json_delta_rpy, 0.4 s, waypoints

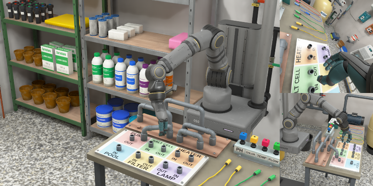R 537 -22 970, -13 -11 -99, 74 65 -17, 31, tips 13 17 104, 17 61 105, 3 61 105. Base. Camera 1722 659 1752, -76 -50 -42, -55 84 0

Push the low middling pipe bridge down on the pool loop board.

{"arm": {"position": {"x": -75.9, "y": -60.0, "z": -6.7}, "rotation": {"roll": -0.2, "pitch": 0.2, "yaw": 5.7}, "grip": 0.39, "thumb": {"thumb_x": 0.2, "thumb_y": 0.0, "thumb_z": 0.0}, "index": {"index_x": 0.0, "index_y": 0.1, "index_z": 0.0}, "middle": {"middle_x": 0.0, "middle_y": 0.1, "middle_z": 0.0}}}
